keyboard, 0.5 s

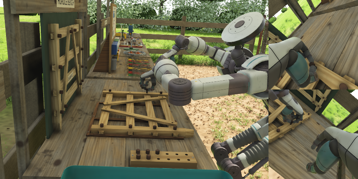R 267 429 1970, 1 100 0, -98 1 -19, 52, tips 21 22 153, 30 94 155, 5 94 155. L 114 534 1758, -3 100 2, 85 3 -53, 3, tips 24 -40 133, 27 -73 136, 9 -55 81. Base. Camera 588, 1 29 96, 100 -5 0

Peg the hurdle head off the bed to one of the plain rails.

R> x1 L> d1 f15 x3
